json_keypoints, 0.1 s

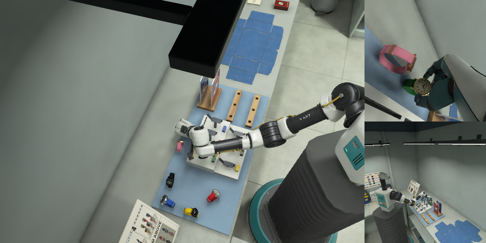R 567 -432 71, -29 -41 -86, 82 -58 1, 23, tips 16 20 125, 15 73 125, 6 43 74, -10 40 66, -22 39 60. Base. Camera 667 263 1397, -6 -49 -87, -97 24 -7
{"arm": {"points": [600.8, -381.9, 175.2, 548.9, -419.1, 71.3, 584.2, -444.0, 71.5], "thumb": [15.5, 20.3, 124.7], "index": [15.1, 73.5, 125.2], "middle": [6.1, 43.5, 74.1], "ring": [-10.0, 40.3, 66.0], "little": [-21.6, 39.2, 59.5]}, "base": [0.0, 0.0, 0.000]}

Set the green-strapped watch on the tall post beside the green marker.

{"arm": {"points": [600.8, -382.0, 175.2, 555.5, -423.8, 71.3, 577.5, -439.3, 71.5], "thumb": [15.5, 30.8, 122.1], "index": [16.1, 64.0, 123.7], "middle": [6.1, 43.5, 71.6], "ring": [-10.0, 40.3, 63.5], "little": [-20.6, 39.2, 57.5]}, "base": [0.0, 0.1, 0.000]}
